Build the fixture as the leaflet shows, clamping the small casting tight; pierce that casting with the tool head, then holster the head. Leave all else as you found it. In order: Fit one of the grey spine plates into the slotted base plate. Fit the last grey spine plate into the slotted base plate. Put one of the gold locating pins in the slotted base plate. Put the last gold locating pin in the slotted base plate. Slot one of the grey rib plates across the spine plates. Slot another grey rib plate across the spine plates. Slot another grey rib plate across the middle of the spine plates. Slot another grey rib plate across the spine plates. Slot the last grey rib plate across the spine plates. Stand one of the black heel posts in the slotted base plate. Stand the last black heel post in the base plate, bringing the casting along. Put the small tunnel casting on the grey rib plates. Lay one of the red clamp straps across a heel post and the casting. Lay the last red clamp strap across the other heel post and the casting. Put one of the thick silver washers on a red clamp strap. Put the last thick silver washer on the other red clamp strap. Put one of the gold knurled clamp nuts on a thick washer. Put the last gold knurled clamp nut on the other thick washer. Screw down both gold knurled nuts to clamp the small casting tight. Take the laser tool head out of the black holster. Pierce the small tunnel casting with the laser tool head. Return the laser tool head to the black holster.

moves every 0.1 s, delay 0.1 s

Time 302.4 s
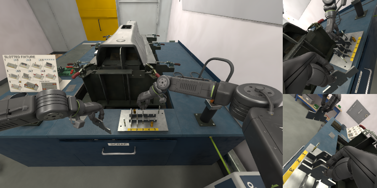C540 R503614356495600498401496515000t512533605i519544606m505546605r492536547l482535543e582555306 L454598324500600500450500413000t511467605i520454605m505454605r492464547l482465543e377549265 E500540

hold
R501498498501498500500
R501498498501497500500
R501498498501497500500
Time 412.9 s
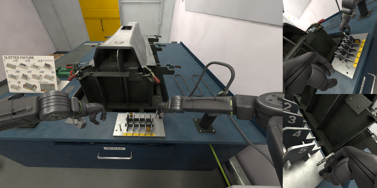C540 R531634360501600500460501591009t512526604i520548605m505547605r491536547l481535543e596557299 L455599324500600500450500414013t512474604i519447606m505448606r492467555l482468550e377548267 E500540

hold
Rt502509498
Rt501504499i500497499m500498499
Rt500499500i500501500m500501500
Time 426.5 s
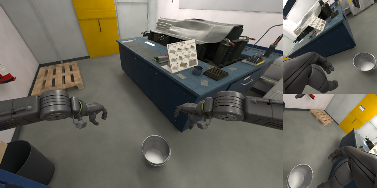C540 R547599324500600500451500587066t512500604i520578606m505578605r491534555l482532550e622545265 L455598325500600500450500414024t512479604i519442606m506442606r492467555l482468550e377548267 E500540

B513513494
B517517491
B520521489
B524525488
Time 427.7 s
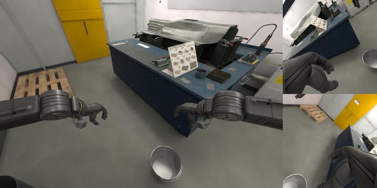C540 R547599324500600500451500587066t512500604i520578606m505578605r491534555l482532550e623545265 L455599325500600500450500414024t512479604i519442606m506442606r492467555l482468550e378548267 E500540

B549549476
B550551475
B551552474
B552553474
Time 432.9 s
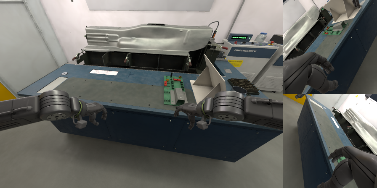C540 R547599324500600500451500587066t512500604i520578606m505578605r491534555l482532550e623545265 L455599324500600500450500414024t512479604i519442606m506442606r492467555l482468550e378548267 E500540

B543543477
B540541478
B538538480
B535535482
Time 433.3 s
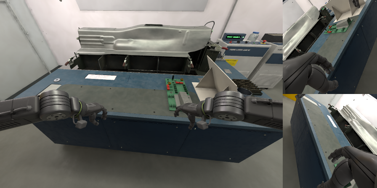C540 R547599324500600500451500587066t512500604i520578606m505578605r491534555l482532550e623545264 L455599324500600500450500414024t512479604i519442606m506442606r492467555l482468550e378548267 E500540

B531532483
B528529485
B524525487
B520521489
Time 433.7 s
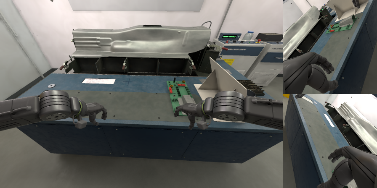C540 R547599324500600500451500587066t512500604i520578606m505578605r491534555l482532550e624545264 L455599324500600500450500414024t512479604i519442606m506442606r492467555l482468550e378548266 E500540

B517517491
B513513493
B509509495
B505505498
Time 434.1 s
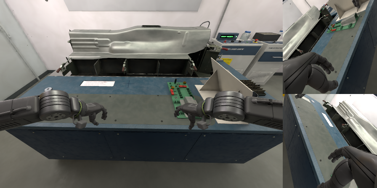C540 R547599323500600500451500587066t512500604i520578606m505578605r491534555l482532550e624545264 L455599324500600500450500414024t512479604i519442606m506442606r492467555l482468550e378548266 E500540

hold
hold
hold
hold
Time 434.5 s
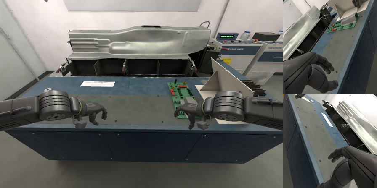C540 R547599324500600500451500587066t512500604i520578606m505578605r491534555l482532550e623545265 L455598324500600500450500414024t512479604i519442606m506442606r492467555l482468550e377548267 E500540

hold
hold
hold
B501500499
B507501494
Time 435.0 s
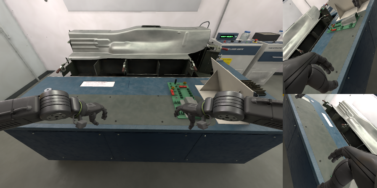C540 R547599324500600500451500587066t512500604i520578606m505578605r491534555l482532550e623545265 L455599324500600500450500414024t512479604i519442606m506442606r492467555l482468550e378548267 E500540

B518502485
B530503474
B541503465
B549504459
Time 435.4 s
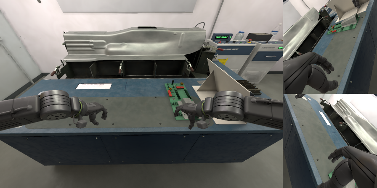C540 R547599324500600501451500587066t512500604i520578606m505578605r491534555l482532550e624546267 L455598325500600500450500414024t512479604i519443606m506442606r492467555l482468550e378548273 E500540

B553504455
B553504454
B550503457
B544503462
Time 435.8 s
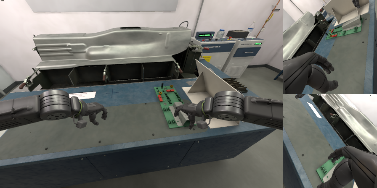C540 R547599324500600500451500587066t512500604i520578606m505578605r491534555l482532550e624545265 L455599324500600500450500414024t512479604i519442606m506442606r492467555l482468550e378548271 E500540

B535503470
B523502480
B510501491
hold
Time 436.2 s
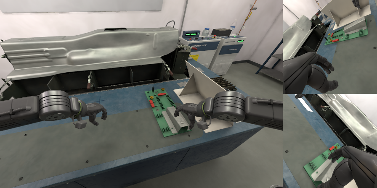C540 R547599323500600500451500587066t512500604i520578606m505578605r491534555l482532550e623545263 L455599323500600499450500414024t512479604i519442606m506442606r492467555l482468550e377548265 E500540

hold
hold
hold
hold
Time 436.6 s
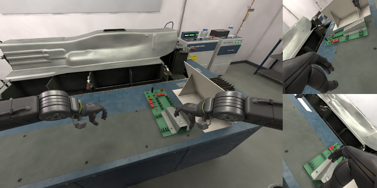C540 R547599324500600500451500587066t512500604i520578606m505578605r491534555l482532550e623545265 L455598325500600500450500414024t512479604i519442606m506442606r492467555l482468550e378548267 E500540

hold
hold
hold
hold
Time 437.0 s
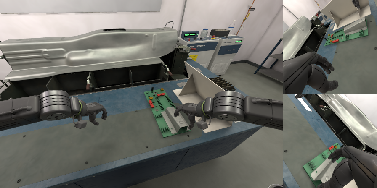C540 R547599324500600500451500587066t512500604i520578606m505578605r491534555l482532550e623545265 L455599324500600500450500414024t512479604i519442606m506442606r492467555l482468550e377548267 E500540

hold
R501501504500494500500
R502502509500488500500
R504504514500482500500
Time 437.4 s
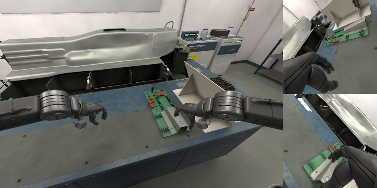C540 R547599325500600500448500585066t512500604i520578606m505578605r491534555l482532550e623546265 L455599324500600500450500414024t512479604i519442606m506442606r492467555l482468550e378548267 E500540

R504505517500479500500
R505505518500477500500
R504505518500477500500
R505505519501477500500
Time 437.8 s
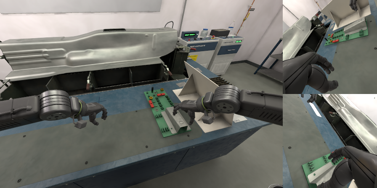C540 R549601330501600499428501570066t512500604i520578606m505578605r491534555l482532550e622546268 L455599324500600500450500414024t512479604i519442606m506442606r492467555l482468550e377548267 E500540

R504505519501477500500
R505505519501477501500
R505505518500477500500
R505505518500478500500e488502520
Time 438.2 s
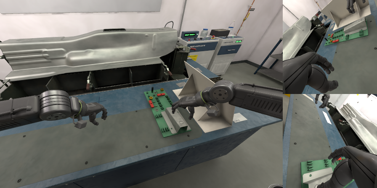C540 R551603337500600500412500548066t512500604i520578606m505578605r491534555l482532550e619547273 L455599324500600500450500414024t512479604i519442606m506442606r492467555l482468550e377548267 E500540

R504505518500477500500
R504505518501477500500
R504506518501477500500
R504507518501477500500
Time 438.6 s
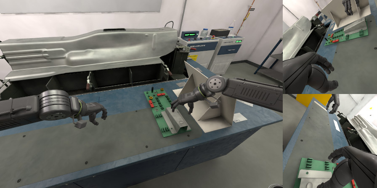C540 R552605344500600500403500522066t512500604i520578606m505578605r491534555l482532550e614549281 L455598324500600500450500414024t512479604i519442606m506442606r492467555l482468550e377548267 E500540

R504508518500478500500
R504509518500478500500
R504511517500478500500
R503516516501480500500
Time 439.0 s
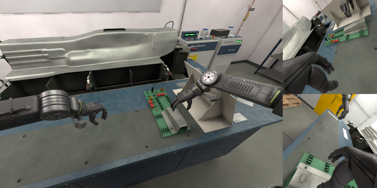C540 R554608350500600499400500496066t512500604i520578606m505578605r491534555l482532550e607553289 L455598324500600500450500414024t512479604i519442606m506442606r492467555l482468550e377548267 E500540

R503521514501482500500
R502528509501488500500e479512518
R501531504e486513511
R501524501
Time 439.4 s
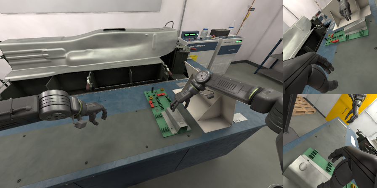C540 R555616355500600500403499476066t512500604i520578606m505578605r491534555l482532550e600558295 L455599324500600500450500414024t512479604i519442606m506442606r492467555l482468550e378548266 E500540

R500512499
hold
hold
R500499499500500500500
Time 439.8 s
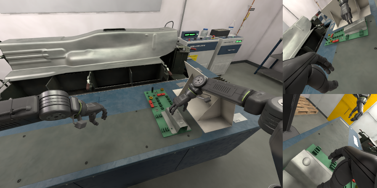C540 R555621355500600500403500476066t512500604i520578606m505578605r491534555l482532550e600559296 L455598324500600500450500414024t512479604i519442606m506442606r492467555l482468550e377548267 E500540

hold
hold
R501511498
R501522497
R501527497
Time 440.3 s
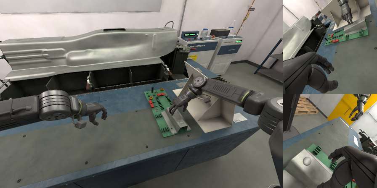C540 R555624355500600500403500476066t512500604i520578606m505578605r491534555l482532550e599561296 L455598324500600500450500414024t512479604i519442606m506442606r492467555l482468550e378548267 E500540

R500526498
R500523498
R500521499
R500514499
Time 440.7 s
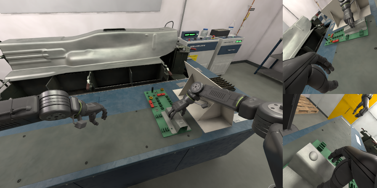C540 R555633354500600500403500476066t512500604i520578606m505578605r491534555l482532550e598565296 L455599324500600500450500414024t512479604i519442606m506442606r492467555l482468550e377548267 E500540

R500507499
hold
hold
hold
Rt500503500i500498500m500497500
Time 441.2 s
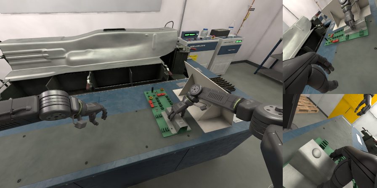C540 R555635354500600500403500476066t512500604i520578606m505578605r491534555l482532550e597566296 L455599324500600500450500414024t512479604i519442606m506442606r492467555l482468550e377548267 E500540

Rt500505500i500496500m500495500
Rt500505500i500496500
Rt500505500i500496500m500495500
Rt500505500i500496500m500495500
Rt500505500i500496500m500495500
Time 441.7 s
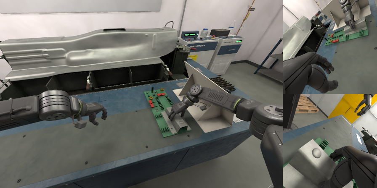C540 R555635354500600500403500476055t513506604i520573605m505572605r491534555l482532550e597566296 L455599324500600500450500414024t512479604i519442606m506442606r492467555l482468550e377548267 E500540

Rt500499500i500496500m501500500
Rt500508500m500496499
Rt502526496i499489499m500488497r500500498l500500498
Rt503542488i498480497m499480494
Rt504546484i498477496m499477493r500500497l501500498
Rt505546483i498475495m499475493l501500498
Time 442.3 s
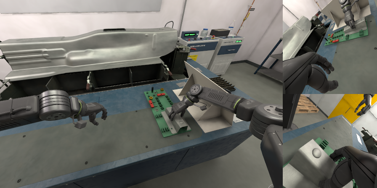C540 R555634354500600500403500476049t512509604i520571605m505571605r491534553l483532548e597566296 L455598324500600500450500414024t512479604i519442606m506442606r492467555l482468550e377548267 E500540

Rm500475493r500500498
Rr500500498l500500498
Rr500500498l500500498
hold
Rr500500498l500501498
R500492499 L498499499
R500480499e502488501 L495499500
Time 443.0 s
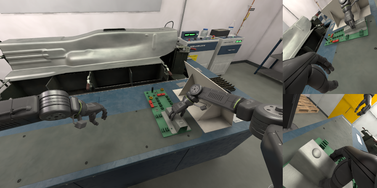C540 R555634354500600500403500476049t513509605i520570605m505570605r492534550l482533545e597566296 L455599324500600500450500414024t512479604i519442606m506442606r492467555l482468550e377548266 E500540

R499465497500502500500r500501498l500501499 L494499500
R498453494500505500500
R497451490500510500500
R497457486500516500500
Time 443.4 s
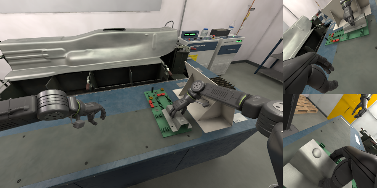C540 R555626354500600500403500478048t513509605i520570605m505570605r492534548l482534544e600561295 L453599324500600500450500414024t512479604i519442606m506442606r492467555l482468550e377548265 E500540

R496467483500520500500e524480478 Le501499502
R495476480500522500500e523484478
R494481479500523501500r500501499l500501499e522485476
R494484479500523501500e519488478
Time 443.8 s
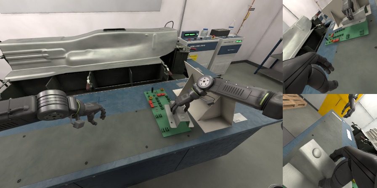C540 R553614348501600500400501502048t513509605i520570605m505570605r492534548l482534543e611553285 L453599324500600500450500414024t512479604i519442606m506442606r492467555l482468550e377548265 E500540

R494485480500523501500e517487478
R494486480500523500500
R494486479499524500500
R494486479499524501500
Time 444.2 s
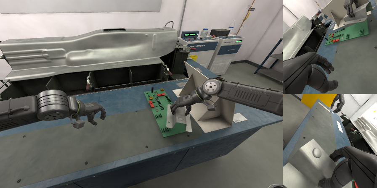C540 R551610342501600500404501530048t513509605i520570605m505570605r492535547l482535542e616549277 L453599324500600500450500414024t512479604i519442606m506442606r492467555l482468550e377548265 E500540

R494485479500523501500
R494485480500523501500
R493485480500523500500
R493486480499523500500e506490487
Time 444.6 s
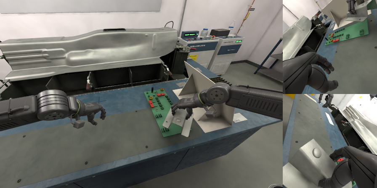C540 R549606335500600500416500555048t513509605i520570605m505570605r492535547l482535542e620546271 L453599324500600500450500414024t512479604i519442606m506442606r492467555l482468550e377548265 E500540

R493486479499523500500e504490489
R493485479500523500500t503546482r500501500
R494485480500523500500
R494486481500522501500
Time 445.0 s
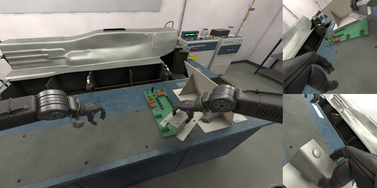C540 R547601328501600500434501575048t513509605i520570605m505570605r492536547l482535542e622543267 L453598324500600500450500414024t512479604i519442606m506442606r492467555l482468550e377548265 E500540

R495489485500518501500
hold
hold
hold
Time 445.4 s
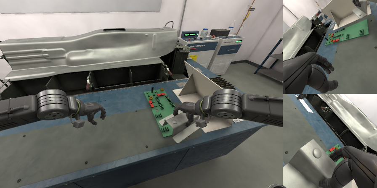C540 R546598324500600500450500586048t512509605i520570605m505570605r492536547l482535542e622542266 L453598325500600500450500414024t512479604i519442606m506442606r492467555l482468550e377548265 E500540

hold
R500497498 B500500499
B503497491
B508492475
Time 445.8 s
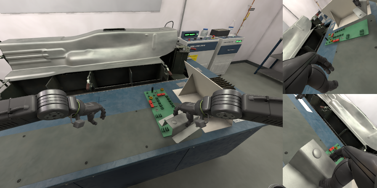C540 R545598324500600499450500586048t512509605i520570605m505570605r492536547l482535542e623542266 L453598325500600500450500414024t512479604i519442606m506442606r492467555l482468550e378548266 E500540

B513486458
L503500501 B517481445
B519478437
B520477434
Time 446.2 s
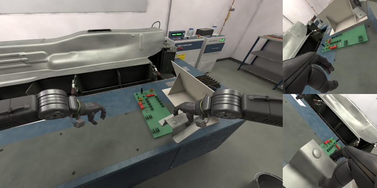C540 R546598324500600499450500586048t512509605i520570605m505570605r492536547l482535542e625542264 L453598325500600500450500414024t512479604i519442606m506442606r492467555l482468550e380548270 E500540

B519478437
B517481445
B513486458
B508492475
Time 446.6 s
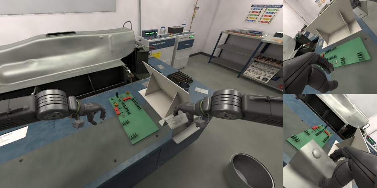C540 R545599324499600499450500586048t512509605i520570605m505570605r492536547l482535542e622542265 L453598324500600500450500414024t512479604i519442606m506442606r492467555l482468550e377548267 E500540

B504496488
B506496483
B513492467
R502499502500501500500 B519488453
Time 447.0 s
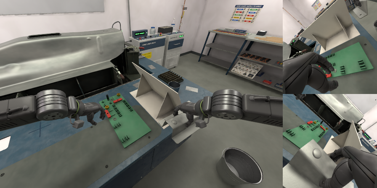C540 R546598324500600500450500586048t512509605i520570605m505570605r492536547l482535542e624543266 L453598325500600500450500414024t512479604i519442606m506442606r492467555l482468550e379548269 E500540

B520487448
B518488454
B512492470
hold
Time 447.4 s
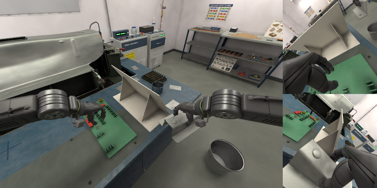C540 R545599324499600499450500587048t512509605i520570605m505570605r492536547l482535542e621542264 L453598324500600499450499414024t512479604i519442606m506442606r492467555l482468550e376548265 E500540

hold
hold
Rt506545482m499475492
hold
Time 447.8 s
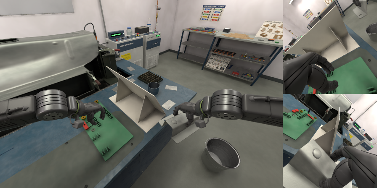C540 R546598324500600500450500587048t512509605i520570605m505570605r492536547l482535542e622542267 L453598325500600500450500414024t512479604i519442606m506442606r492467555l482468550e377548266 E500540

hold
hold
hold
hold
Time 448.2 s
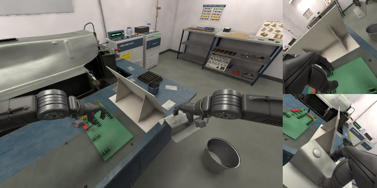C540 R545598324500600500450500587048t514509605i520570605m505570605r492536547l482535542e622542266 L453598324500600500450500414024t512479604i519442606m506442606r492467555l482468550e377548265 E500540

hold
L488502512500496500500
L475504526500492500500
L463506538500488500500
